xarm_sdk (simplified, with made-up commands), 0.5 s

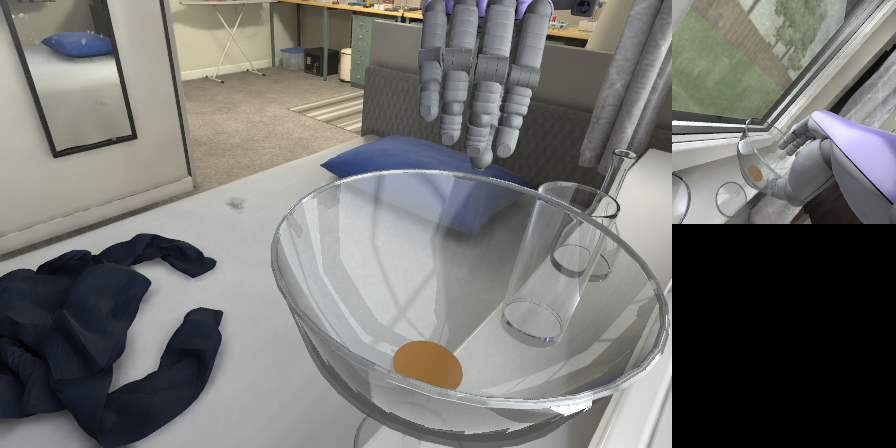R 718 437 593, 44 25 -86, 75 43 50, 40, tips 15 20 122, 21 75 123, 4 75 123, -12 76 119, -27 77 107. Base. Camera 986 551 693, -62 -58 -53, -70 71 3
arm.set_servo_cartesian([718.1, 437.0, 592.6, 149.9, 0.2, 119.8])
arm.set_gripper_position(363)
arm.move_thumb(14.8, 20.3, 122.2)
arm.move_index(20.6, 75.0, 122.7)
arm.move_middle(3.8, 74.9, 123.1)
arm.move_ring(-12.3, 75.9, 119.1)
arm.move_little(-27.1, 77.4, 107.1)
base.move(0.0, 0.0, 0.0)

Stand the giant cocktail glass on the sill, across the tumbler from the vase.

arm.set_servo_cartesian([673.0, 363.4, 608.1, 140.8, 0.2, 117.0])
arm.set_gripper_position(364)
arm.move_thumb(14.7, 20.4, 122.2)
arm.move_middle(3.9, 75.4, 123.4)
arm.move_little(-27.8, 76.9, 107.9)
base.move(-0.2, 0.0, 0.0)
